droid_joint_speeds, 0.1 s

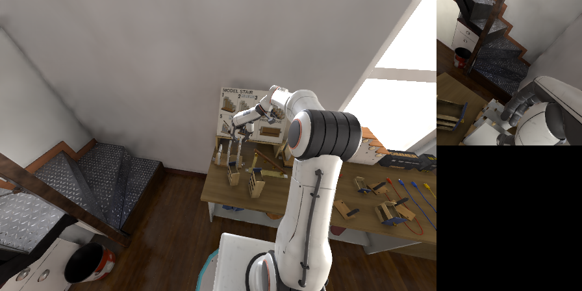R joints -2 30 81 15 85 -126, 646 157 223, -1 0 -100, 0 100 0, 25, tips 22 44 177, 34 90 178, 9 90 178, -14 57 94, -31 55 85. Torso joints 525. Base. Camera 22 171 793, 69 12 -71, 18 -98 0

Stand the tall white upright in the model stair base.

[-0.01, 0.08, 0.10, 0.11, -0.18, -0.05, 0.87, 0.000, 0.014, 0.000, 0.000, 0.000, 0.000, 0.000, 0.000, 0.000, 0.000, 0.000, 0.000, 0.000, 0.000, 0.000, 0.001, 0.000, 0.000, 0.00]
